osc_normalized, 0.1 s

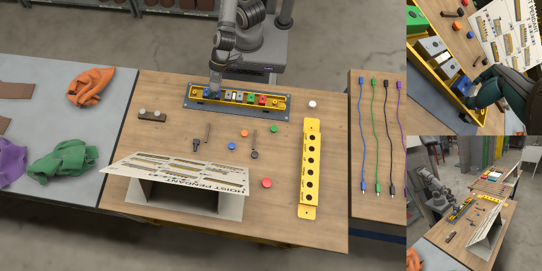R 416 -105 46, -2 -23 -97, 100 -3 -2, 17, tips 12 16 104, 13 53 105, 6 38 53. Base. Camera 988 22 1035, -37 -12 -92, -16 98 -7

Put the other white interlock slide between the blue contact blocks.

[0.000, -0.003, -0.001, 0.000, 0.000, 0.000, 0.97, 0.000, 0.000, 0.000, 0.000, 0.000, 0.000, 0.000, 0.000, 0.000, 0.000, 0.000, 0.000]
